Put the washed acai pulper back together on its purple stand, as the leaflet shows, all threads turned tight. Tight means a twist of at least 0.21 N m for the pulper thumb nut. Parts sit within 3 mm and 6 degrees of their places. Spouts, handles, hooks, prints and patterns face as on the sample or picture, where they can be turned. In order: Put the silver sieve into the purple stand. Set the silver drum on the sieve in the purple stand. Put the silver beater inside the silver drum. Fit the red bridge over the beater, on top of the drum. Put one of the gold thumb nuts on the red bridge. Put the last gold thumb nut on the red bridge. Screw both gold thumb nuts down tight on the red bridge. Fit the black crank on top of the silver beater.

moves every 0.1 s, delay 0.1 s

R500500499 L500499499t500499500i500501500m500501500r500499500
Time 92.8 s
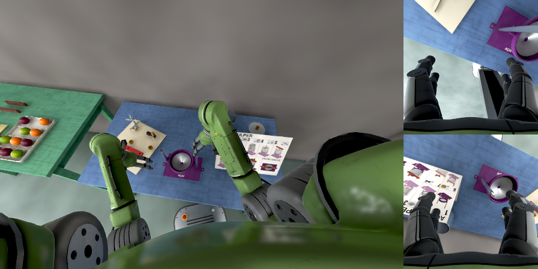C561 R509654318500600500402500479126t518426647i518574647m482574647r482426647e544616254 L419674300500600500598500521126t518574647i518426647m482426647r482574647e449629232

R500500503t500506500i500494500m500494500r500506500 L499499502500502500500t500494500i500506500m500506500r500494500
R500499510t500512500i500489500m500489500r500511500 L497499506500506500500t500488500i500512500m500512500r500488500
R498500523500501500500t500511500i500489500m500489500r500511500 L493500515500513500500t500489500i500512500m500512500r500488500
R496500536t500509499i500490499m500490499r500510499 L489500525500520500500t500491500i500511500m500511500r500489500
R505500544500501500500t500506500i500489500m500489500r500511500 L486500530500525500500t500494500i500511500m500511500r500489500
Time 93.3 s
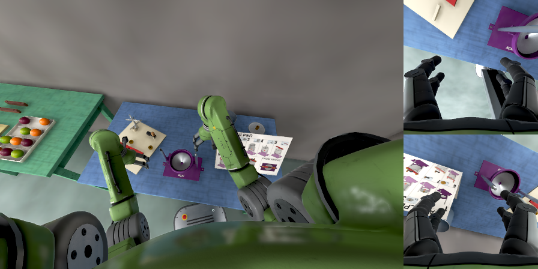C560 R508654328500600499402500480105t518439647i518561647m482561647r482439647e540615263 L415674307500600500600500502104t518561647i518440647m482440647r482560647e446629239

R520500546501501500500t500505500i500489500m500489500r500511500 L485500531501526500500t500495500i500511500m500511500r500489500
R537501538501502500500t500505500i500495500m500495500r500505500 L488499525501521500500t500495500i500504500m500504500r500496500
R550500525501502500500t500507500i500496500m500496500r500504500 L494498515501514501500t500493500i500504500m500504500r500496500
R557499514501502500500t500501500i500499500m500499500r500501500 L498497506501507501500t500501500
R560499508t500506501i500483500m500483500r500517500 Lt500494500i500518499m500518499r500482499
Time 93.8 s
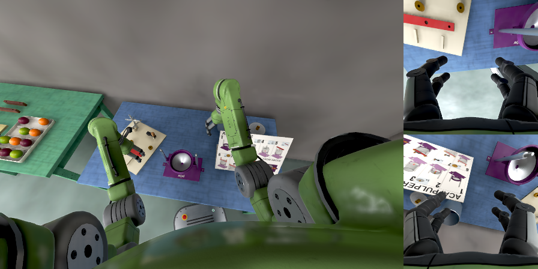C561 R529654345500600499401500483087t518448647i518551647m482551647r482449647e542614272 L410674317500600500595500469086t518552647i518450647m482450647r482550647e441629249

R560500506501501500500t500499500i500498500m500498500r500502500 Lt500500499i500501500m500501500r500499500
R559501505501502499500t500502500i500497500m500497500r500503500 L500500499500500500500t500495500i500503500m500503500r500497500
R559501505500502499500t500501499i500506499m500506499r500494499 Lt500498500i500493500m500493500r500507500
R558501505500502499500e515493507 Lt500498500
R555500504 Le500502500
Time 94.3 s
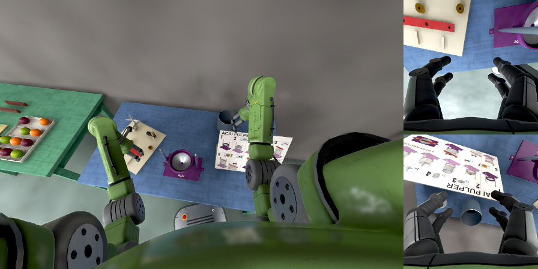C561 R563655349499600500401499486081t518451646i518548646m482548646r482452646e550613275 L410674318500600500595500469080t518548647i518453647m482453647r482547647e441630249

R550500503501501499500i500502500m500502500r500498500 Li500498500m500498500r500502500
R539500501500501499500
R525499500500501499500
R512500500
R504500499
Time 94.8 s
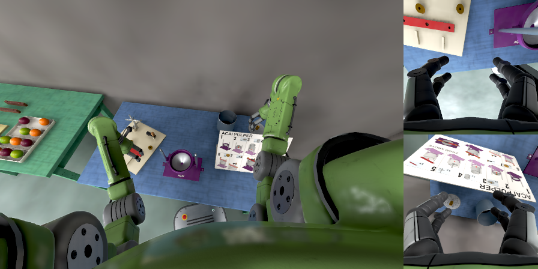C561 R578655350499600500401499488082t518451646i518549646m482549646r482451646e555611279 L410673318500600500595500469081t518548647i518452647m482452647r482548647e440630250

R500499499
hold
hold
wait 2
R500499498 L501499498
hold
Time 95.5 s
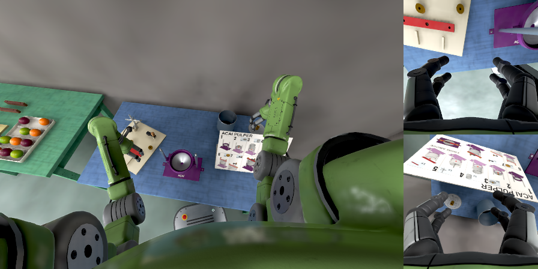C561 R579655350500600500401500488082t518451646i518549646m482549646r482451646e555611279 L410673318500600500595500469081t518548647i518452647m482452647r482548647e441630249

R500499498
hold
hold
B501499501
B508495507
B520488518
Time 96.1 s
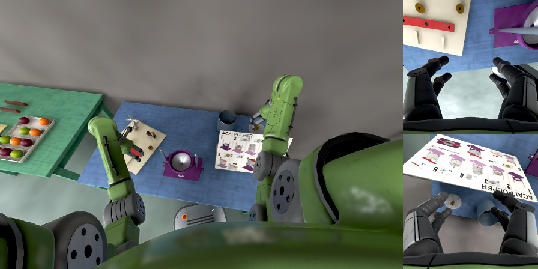C560 R579655351500600500401500488082t518451646i518549646m482549646r482451646e556611280 L410673318500600500595500469081t518548647i518452647m482452647r482548647e441630251

B533481530
B541477537
B544475539
B541477536
L499500498 B534481530
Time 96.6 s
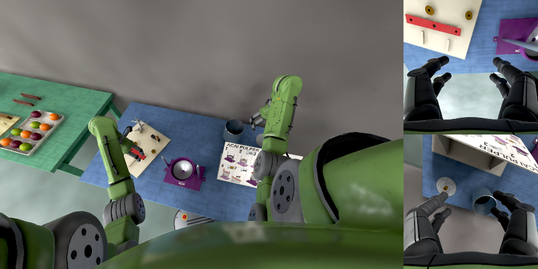C561 R578656350500600499401500488082t518451646i518549646m482549646r482451646e554611277 L410673317500600500595500469081t518548647i518452647m482452647r482548647e440630248

B521488519
B508495508
R497494490
hold
hold
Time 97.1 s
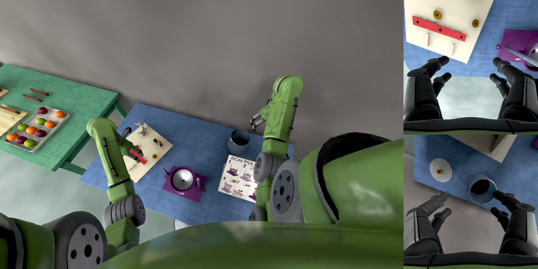C561 R579654349500600500401500488082t518451646i518549646m482549646r482451646e555611278 L410673316500600500595500469081t518548647i518452647m482452647r482548647e441630248

hold
hold
hold
hold
hold
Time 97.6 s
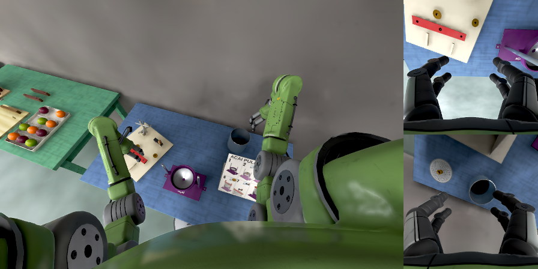C561 R578655350500600499401500488082t518451646i518549646m482549646r482451646e555611278 L410674317500600500595500469081t518548647i518452647m482452647r482548647e440630248

hold
R499499498 L499500498
R499506500e500506502 L500506500e499506502
R500515501e500514501 L500514501e500514501
R500520500e500519501 L500519501e500519501
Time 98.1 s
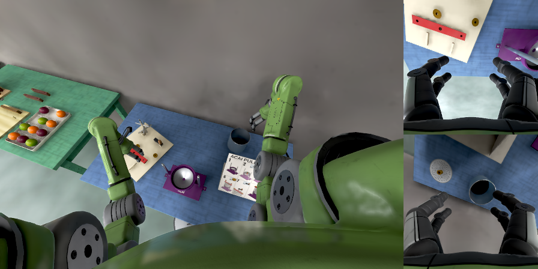C561 R578655350500600500401500488082t518451646i518549646m482549646r482451646e555611279 L410674318500600500595500469081t518548647i518452647m482452647r482548647e441630250

R500518499e500519501 L500519500e500520501
R500512498e500515501 L500513498e500515500
R500505498 L500505497
hold
hold
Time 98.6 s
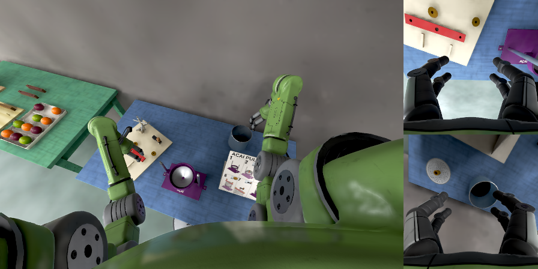C561 R578655350500600500401500488082t518451646i518549646m482549646r482451646e555611279 L410673318500600500595500469081t518548647i518452647m482452647r482548647e441630249

hold
R501501500t500501500i500499500m500499500r500501500
R506506499500498500500t500507500i500493500m500493500r500507500
R512513499500496500500t500513500i500488500m500488500r500512500
R523524499500493500500t500511500i500488500m500488500r500512500
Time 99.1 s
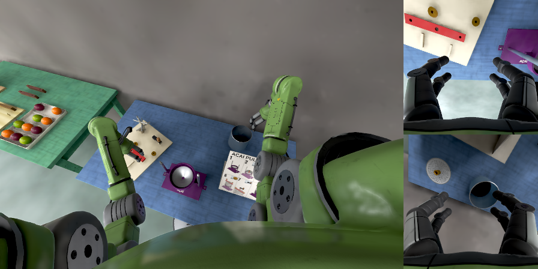C561 R580657350500600500401500486075t518455646i518545646m482545646r482455646e556612279 L410674318500600500595500469081t518548647i518452647m482452647r482548647e441630249

R534534499500490500500t500509500i500488500m500488500r500512500
R542538500501488500500t500510500i500489500m500489500r500511500
R546539500501486500500t500508499i500488498m500488498r500512498
R548539500501485499500t500501500i500499500m500499500r500501500
R547538500501486499500t500501500i500499500m500499500r500501500
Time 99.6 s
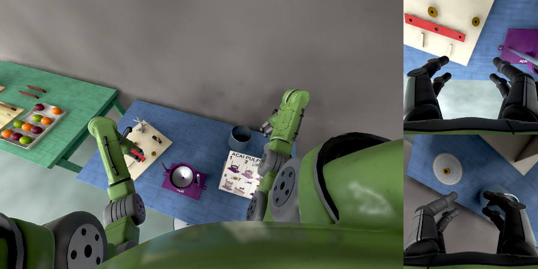C561 R601676351499600499406499465041t518471646i518528646m482528646r482473646e565618284 L410674318500600500595500469081t518548647i518452647m482452647r482548647e441630249

R542538500501488499500t500513497i500483496m500483496r500517496
R535539500501489499500t500501501i500499501m500499501r500501501
R523539499501492499500t500506499i500491498m500491498r500509498
R512537499501496499500t500495502i500508502m500508502r500492502
R504534499
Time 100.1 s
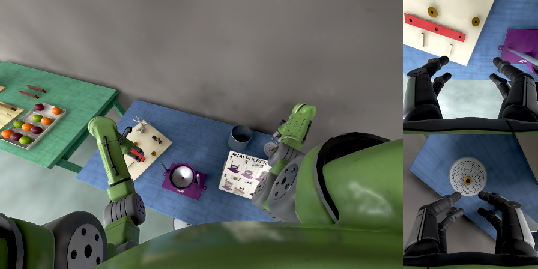C561 R619700351499600499415499447029t518476646i518521645m482521645r482479645e575621291 L410674317500600500595500469081t518548647i518452647m482452647r482548647e440630249

R501529499t500496501 L499500499
R499519499
R499509499
hold
hold
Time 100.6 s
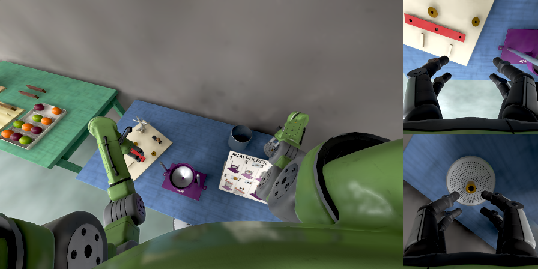C561 R620709351500600499415499447039t518472647i518527646m482527646r482473646e576622292 L410674318500600500595500469081t518548647i518452647m482452647r482548647e440630249

hold
hold
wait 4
R499501499
R499503499
R500504499
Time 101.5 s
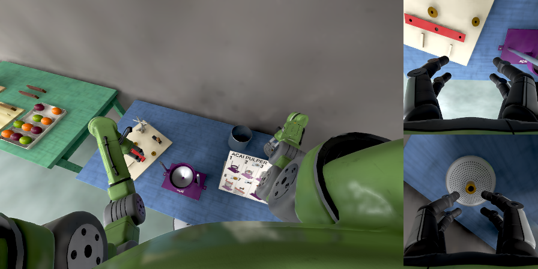C561 R619710351500600500415500447039t518472647i518527646m482527646r482473646e576623292 L410674318500600500595500469081t518548647i518452647m482452647r482548647e441630249

R500506499
R499510498
R499514498501500500500
R499516499
R499513499
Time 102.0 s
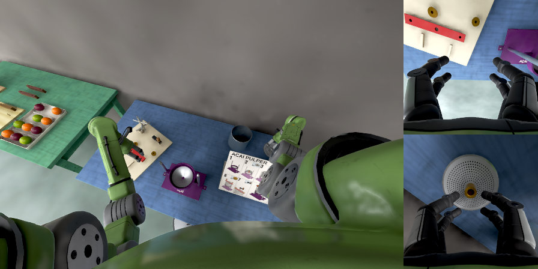C561 R619717351500600500415500447039t518472647i518527646m482527646r482473646e578623294 L410674318500600500595500469081t518548647i518452647m482452647r482548647e441630249

R500507500
R500502499
hold
hold
Rt500503500i500498500m500498500r500502500
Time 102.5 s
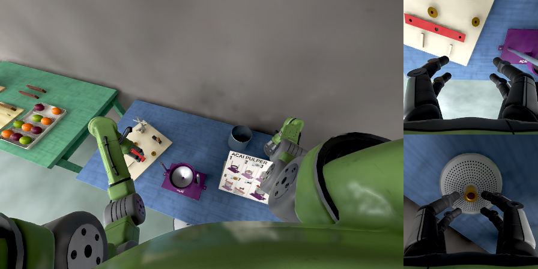C561 R620719351500600500415500447039t518472647i518527646m482527646r482473646e578623294 L410674318500600500595500469081t518548647i518452647m482452647r482548647e440630249

Rt500509500i500492500m500492500r500508500
Rt500512500i500488500m500488500r500512500
Rt500512500i500488500m500488500r500512500
Rt500503499i500497499m500497499r500503499
Rt500505497i500493497m500495497r500505497
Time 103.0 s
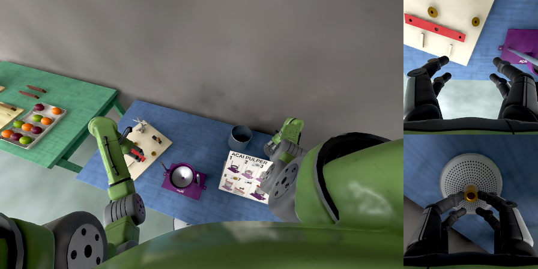C561 R620719351500600500415500447020t518483647i518519647m482516646r482484646e578623294 L410674318500600500595500469081t518548647i518452647m482452647r482548647e440630249

Rt500509495i500486494m500490495r500510495
Rt500511496i500484494m500488495r500512495
Rt500511496i500484494m500490497r500510497
Rt500511496i500483494
hold
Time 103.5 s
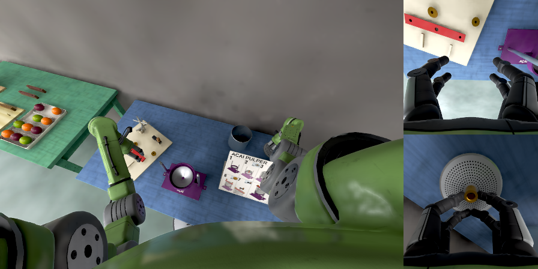C561 R620719351500600500415500447018t518484646i518518646m482506642r482494642e578623294 L410674318500600500595500469081t518548647i518452647m482452647r482548647e440630249

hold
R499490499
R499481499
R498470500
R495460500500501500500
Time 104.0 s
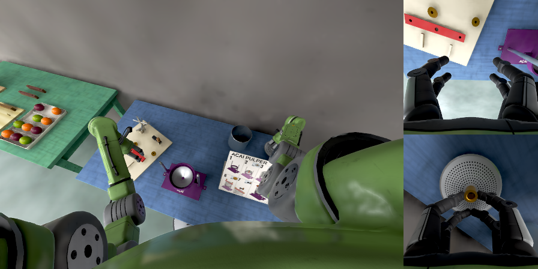C561 R619712351500600501415500447018t518484646i518517646m482506642r482494643e576623291 L410674317500600500595500469081t518548647i518452647m482452647r482548647e440630249

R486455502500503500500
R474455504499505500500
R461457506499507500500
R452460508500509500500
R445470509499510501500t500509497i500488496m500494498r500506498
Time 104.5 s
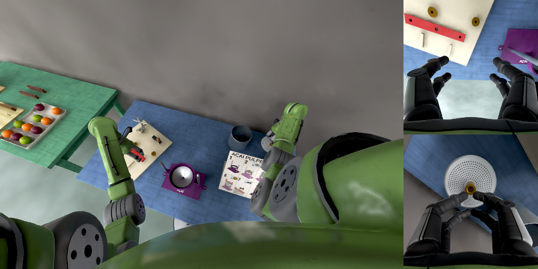C561 R604689354501600501410501457000t518492643i518505642m482506642r482494643e565623286 L410674318500600500595500469081t518548647i518452647m482452647r482548647e440630249

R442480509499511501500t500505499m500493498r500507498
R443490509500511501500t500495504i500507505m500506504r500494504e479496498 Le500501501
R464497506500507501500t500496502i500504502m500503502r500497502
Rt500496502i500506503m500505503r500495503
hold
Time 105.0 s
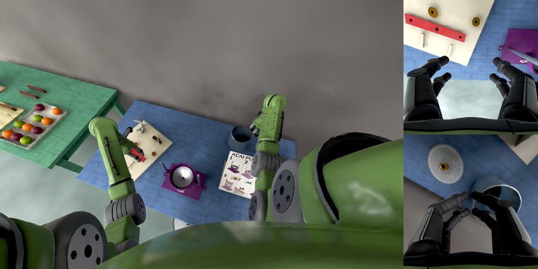C561 R582685358500600500405501470005t518489646i518510645m482510645r482490645e558622284 L410675318500600500595500469081t518548647i518452647m482452647r482548647e441631249

R501500499
R502500499t500495500i500505500m500505500r500495500
R508503497500499500500t500490500i500510500m500511500r500489500
R518508496500498500500t500485500i500515500m500515500r500485500
R533516493500497500500
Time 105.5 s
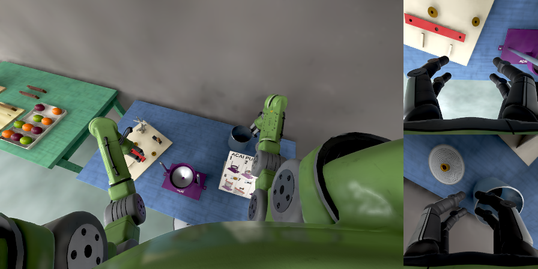C561 R586687357500600500405500469026t518478646i518520646m482520647r482480647e559623285 L410674318500600500595500469081t518548647i518452647m482452647r482548647e441631249

R542525491500496500500
R542534492500496500500m500503500r500497500
R535539493500497500500
R521538495r500499500
R508532497501499499500
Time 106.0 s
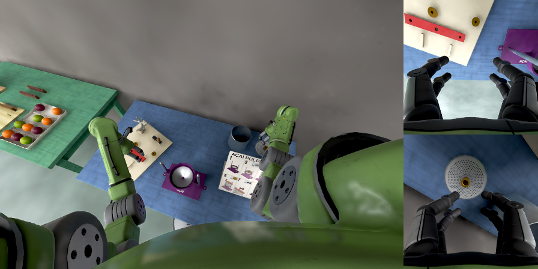C561 R605705354499600499407498463039t518472646i518527646m482527647r482473647e568625289 L410674318500600500595500469081t518548647i518452647m482452647r482548647e440631249

R501520499
R500508499
hold
hold
hold
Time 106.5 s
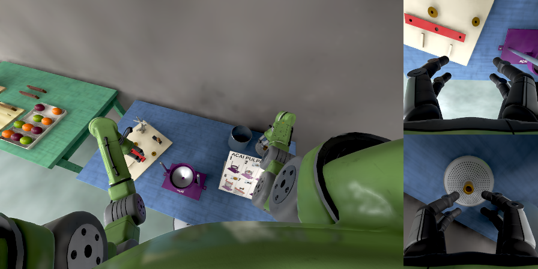C561 R606710354500600500407500463039t518472646i518528646m482527647r482472647e569626290 L410674318500600500595500469081t518548647i518452647m482452647r482548647e441631249

R500500499
R500502500
R500503500
R501504500500500499500
R500507499
R500510499
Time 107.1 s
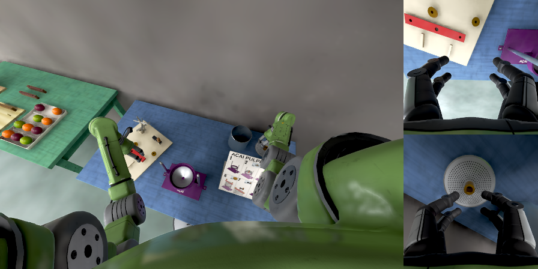C561 R606713354500600500407500463039t518472646i518528646m482527647r482472647e569626291 L410674318500600500595500469081t518548647i518452647m482452647r482548647e441631249

R500514499
R500517498
R500513499
R500507499
R499502499
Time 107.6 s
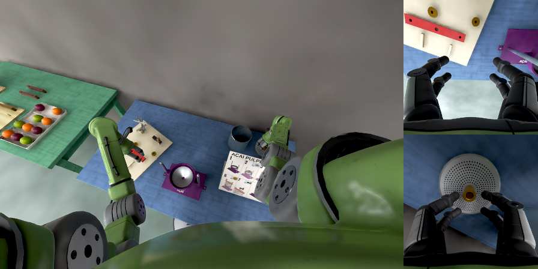C561 R606721354500600500407500463039t518472646i518528646m482527647r482472647e570627293 L410674318500600500595500469081t518548647i518452647m482452647r482548647e440631249

hold
hold
hold
Rt500505500i500495500m500494500r500506500
Rt500511500i500489500m500489500r500512500
Rt500511500i500488500m500488500r500512500
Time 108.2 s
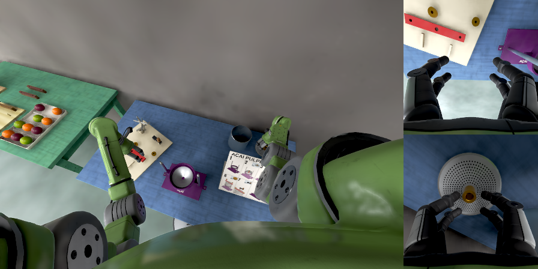C561 R606721354500600500407500463030t518477646i518523647m482523647r482477647e570627293 L410674318500600500595500469081t518548647i518452647m482452647r482548647e441631249

Rt500511500i500489500m500489500r500511500
Rt500501499i500498499m500497498r500503498
Rt500503497i500493496m500494496r500506496
Rt500507496i500488494m500491495r500509495
hold
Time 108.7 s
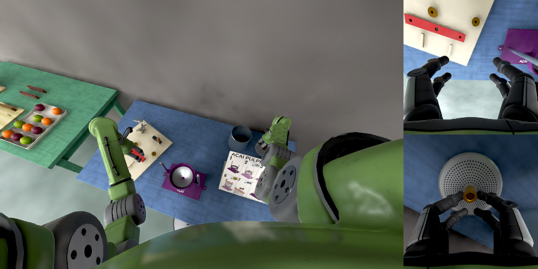C561 R606721354500600500407500463019t518482646i518517645m482508643r482491643e570627293 L410674318500600500595500469081t518548647i518452647m482452647r482548647e441631249

Rt500510497i500487496m500493498r500507498
Rt500510497m500495499r500505499
Ri500486495
Rt500511496i500484494m500494498r500506498
Rt500512496
Rm500494497r500507497
R500498499t500511496r500506497
R499493499
R499487499t500510496i500485494m500495498r500504498
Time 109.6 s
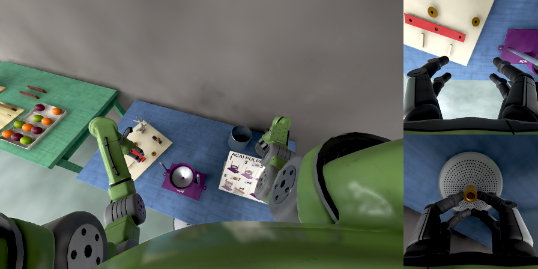C561 R606720354500600500407500463017t518483646i518517646m482506643r482494643e570627292 L410674318500600500595500469081t518548647i518452647m482452647r482548647e440631249

R500486499
R500487499t500510497i500486495m500496499
R499491499
hold
Rt500509496m500496498
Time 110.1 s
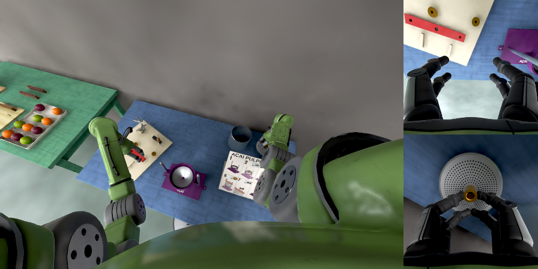C561 R606715354500600500407500463018t518483647i518517646m482506643r482494643e569627291 L410674318500600500595500469081t518548647i518452647m482452647r482548647e441631249

R500498499
hold
hold
hold
hold
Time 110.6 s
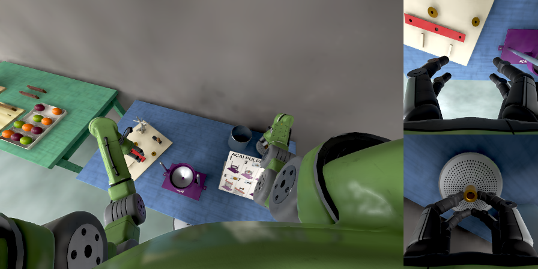C561 R606715354500600500407500463018t518483646i518517646m482506643r482494643e569626291 L410674318500600500595500469081t518548647i518452647m482452647r482548647e440631249

R499491499
R499482499
R499471499
R499462499
R500457499
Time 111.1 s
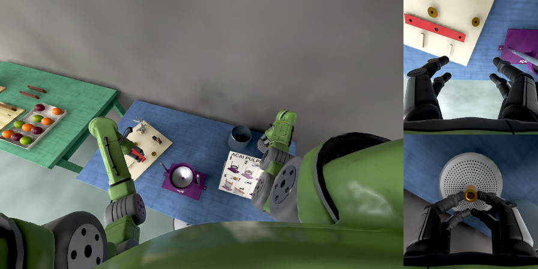C561 R606704354500600500407501463018t518483646i518517646m482506643r482494643e568625288 L410674317500600500595500469081t518548647i518452647m482452647r482548647e440631249

R499456499
R494457501499501500500e497485500 Le500501501
R486461505499503500500
R473472511499505500500
R460484515499506501500
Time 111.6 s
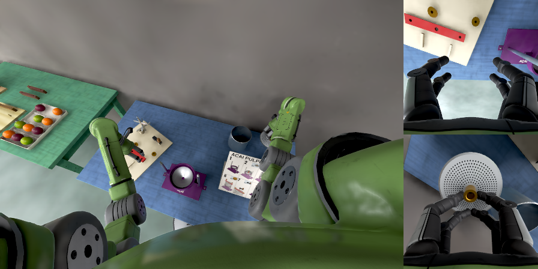C561 R597684358501600500405501468018t518483646i518517646m482506643r482494643e564621288 L410675318500600500595500469081t518548647i518452647m482452647r482548647e440632249

R452491518500508500500
R447496520500509500500
R445499520500509501500
R446498520500509501500
R445498518500509500500
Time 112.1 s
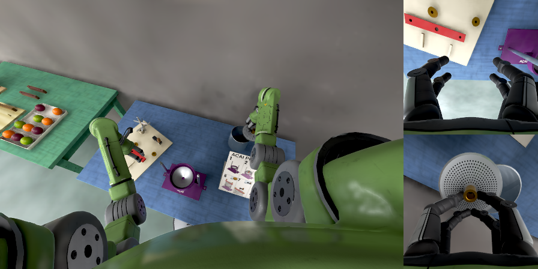C561 R572683368501600500402500483018t518483646i518517646m482506643r482494643e555621292 L410675317500600500595500469081t518548647i518452647m482452647r482548647e441632249

R444498516500509500500
R444499511501509501500
R443498507501509501500
R443498502500509500500
R443498497500509500500
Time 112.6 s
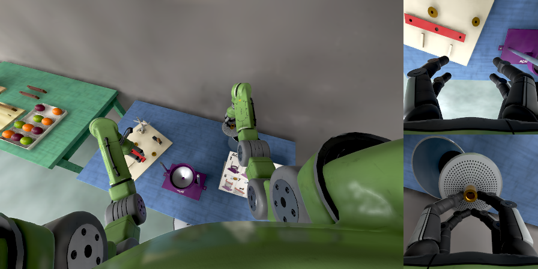C561 R541683374501600500400501500018t518483646i518517646m482506643r482494643e544621296 L410675317500600500595500469081t518548647i518452647m482452647r482548647e441632249

R443499490500509501500
R445499484500509501500
R447499476500509501500e482504486 Le499501501
R450500470500509501500e485505481
R453500465500509501500e487508479
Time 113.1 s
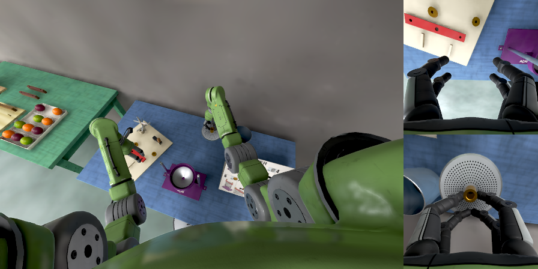C561 R509684362501600500402501519018t518483646i518517646m482506643r482494643e534624290 L410675317500600500595500469081t518548647i518452647m482452647r482548647e441632249

R457501461500509501500e490509477 Le499501501
R461500457500509500500
R465501453500508500500
R469501451500505501500
R473501448499502501500
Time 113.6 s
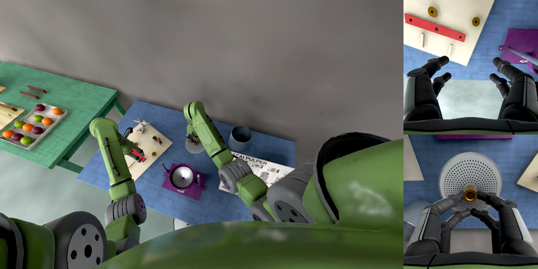C561 R488684338501600501405500532018t518483646i518517646m482506643r482494643e531630275 L410675318500600500595500469081t518548647i518452647m482452647r482548647e441633249

R477500445
R481501444
R482501444
R483501447
R486501456
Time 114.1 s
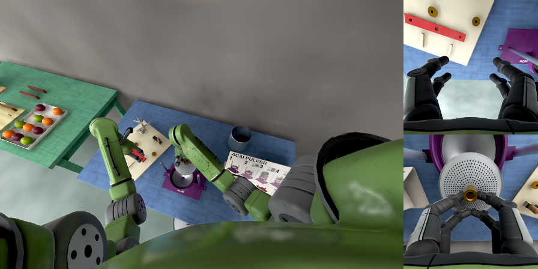C561 R478685311501600501405500532018t518483646i518517646m482506643r482494643e535634260 L410675318500600500595500469081t518548647i518452647m482452647r482548647e441633250

R490501467
R495500481
R498500491
hold
hold
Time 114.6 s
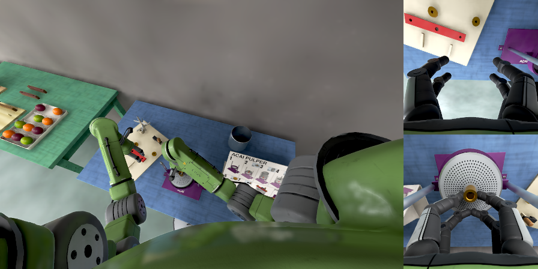C561 R475686301500600500405500532018t518483646i518517646m482506643r482494643e537635257 L410675318500600500595500469081t518548647i518452647m482452647r482548647e441633250

hold
hold
hold
hold
R502499499
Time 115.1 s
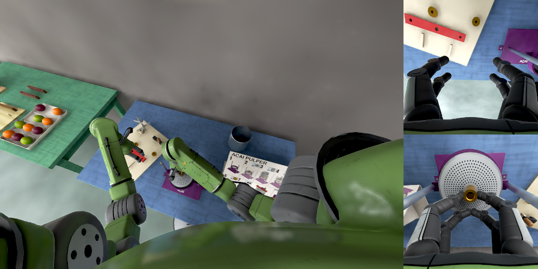C561 R475686302500600500405500532018t518483646i518517646m482506643r482494643e537635257 L410675318500600500595500469081t518548647i518452647m482452647r482548647e441633250

hold
hold
hold
R501500499
R502502499499500500500
